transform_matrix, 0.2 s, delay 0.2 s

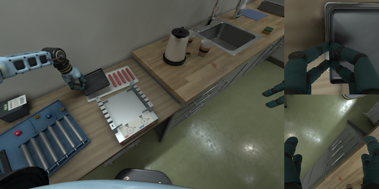R 328 -387 1071, 0 0 -100, 21 98 0, 112, tips 19 -66 131, 19 66 131, -19 66 131, -19 -66 131. L 553 390 799, 8 -11 -99, 55 -82 14, 0, tips 19 2 129, 19 -9 130, -19 -9 130, -19 3 129. Base. Camera 126 6 1346, 58 5 -81, 8 -100 0
right matrix: -0.978 0.209 0.003 0.328 0.209 0.978 -0.005 -0.387 -0.004 -0.004 -1.000 1.071; gripper: 0.112; thumb: 0.019 -0.066 0.131; index: 0.019 0.066 0.131; middle: -0.019 0.066 0.131; ring: -0.019 -0.066 0.131
left matrix: 0.833 0.549 0.078 0.553 0.554 -0.825 -0.114 0.390 0.001 0.138 -0.990 0.799; gripper: 0.000; thumb: 0.019 0.002 0.129; index: 0.019 -0.009 0.130; middle: -0.019 -0.009 0.130; ring: -0.019 0.003 0.129
base: 0.000 0.000 0.000

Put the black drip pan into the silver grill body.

right matrix: -0.978 0.209 0.003 0.327 0.209 0.978 -0.005 -0.387 -0.004 -0.004 -1.000 1.071
left matrix: 0.800 0.595 0.082 0.548 0.600 -0.792 -0.110 0.381 0.000 0.138 -0.990 0.809; thumb: 0.019 -0.024 0.110; index: 0.019 0.031 0.097; middle: -0.019 0.031 0.097; ring: -0.019 -0.035 0.095
